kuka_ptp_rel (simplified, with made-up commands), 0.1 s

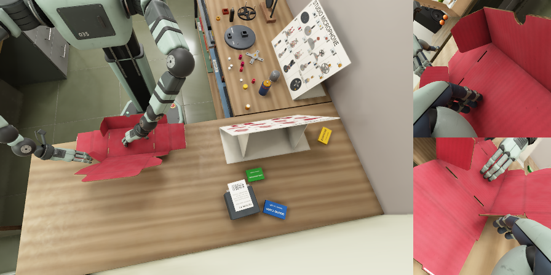R joints 96 42 29 84 2 -25 -113, 468 -246 833, -1 -5 -100, 21 98 -5, 81, tips 13 -32 89, 17 110 90, 3 111 91, -11 111 87. L joints 87 19 40 91 3 -7 -107, 421 25 814, 1 -2 -100, -2 100 -2, 81, tips 13 11 103, 18 -89 104, 3 -90 105, -11 -90 102. Torso joints 825. Base. Camera 830 279 1754, -36 8 -93, 19 98 2

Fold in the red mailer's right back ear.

R: PTP_REL {A1 2.22, A2 -0.97, A3 -0.27, A4 4.07, A5 1.81, A6 3.39, A7 1.28}
